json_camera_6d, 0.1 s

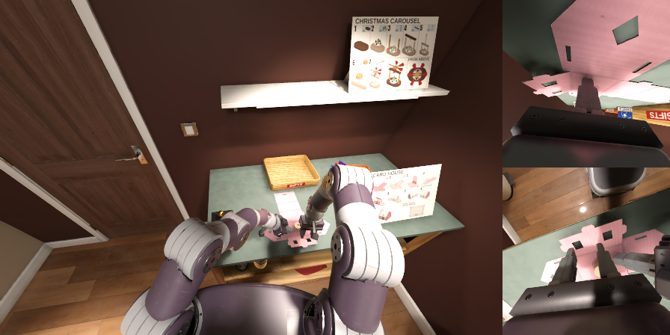R 269 324 807, 1 79 61, -100 0 2, 38. L 197 329 880, 66 47 58, -14 -68 72, 0. Base. Camera 859, 0 -73 -68
{"right": {"position": [0.269, 0.324, 0.807], "rotation": [-0.015, 0.607, -0.795, -1.000, 0.002, 0.020], "gripper": 0.038}, "left": {"position": [0.197, 0.329, 0.880], "rotation": [-0.734, 0.559, 0.385, -0.142, -0.681, 0.719], "gripper": 0.000}, "base": [0.000, 0.000, 0.000]}

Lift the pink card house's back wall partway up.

{"right": {"position": [0.295, 0.298, 0.837], "rotation": [-0.324, 0.597, -0.734, -0.946, -0.192, 0.261], "gripper": 0.035}, "left": {"position": [0.195, 0.343, 0.887], "rotation": [-0.749, 0.553, 0.365, -0.142, -0.672, 0.727], "gripper": 0.000}, "base": [0.000, 0.000, 0.000]}
